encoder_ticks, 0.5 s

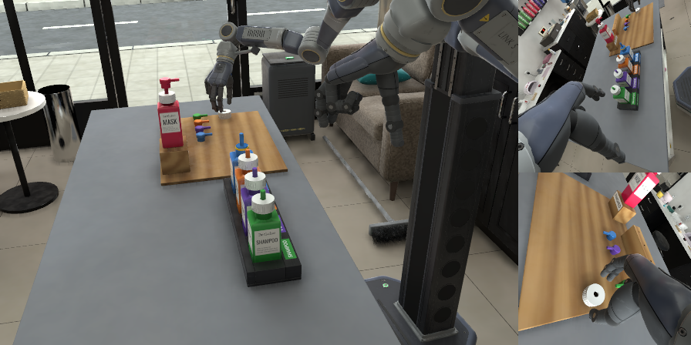R joints 78 51 -49 51 73 -92 -93, 399 -530 55, 0 0 -100, 63 78 0, 61, tips 15 9 124, 24 84 125, 7 85 125, -10 40 66, -22 39 59. L joints 85 82 -54 77 110 -108 -60, 381 446 351, 0 0 -100, -48 87 0, 96, tips 15 12 123, 23 -106 124, 6 -106 125, -10 -40 66, -21 -39 60. Torso joints 647. Base. Camera 683 1043 627, -22 -86 -46, -96 26 -3
2940,2626,1492,2626,2873,999,986,61,15,9,124,24,84,125,7,85,125,-10,40,66,-22,39,59,3013,2981,1428,2929,3299,823,1370,96,15,12,123,23,-106,124,6,-106,125,-10,-40,66,-21,-39,60,647,0,0,2048

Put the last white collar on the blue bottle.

2932,2614,1493,2594,2866,1022,956,36,15,21,124,24,72,125,7,72,125,-10,40,66,-21,39,59,3013,2981,1428,2929,3299,823,1370,96,15,12,123,23,-106,124,5,-106,125,-10,-40,66,-21,-39,61,647,0,0,2048
